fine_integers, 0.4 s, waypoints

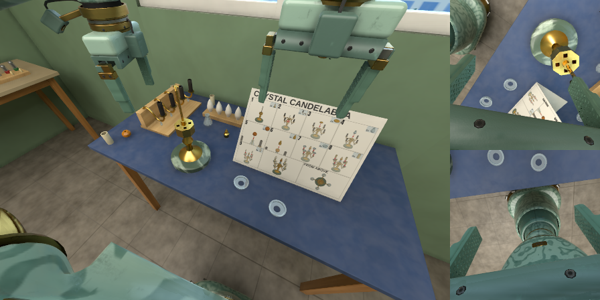R 412 -2 422, 0 0 -100, 0 -100 0, 110. L 409 337 372, 0 0 -100, 95 30 0, 110. Base. Head 21 48. Camera 151 28 564, 63 24 -74, 36 -93 0
41165,-163,42166,31414,3,-20,11000,40950,33677,37165,18539,25358,-21,11000,0,0,0,3632,8374

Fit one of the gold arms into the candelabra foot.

41163,-169,42142,31415,-2,-13,11000,40983,33634,37145,18516,25321,-77,11000,448,1624,-157,3632,8374
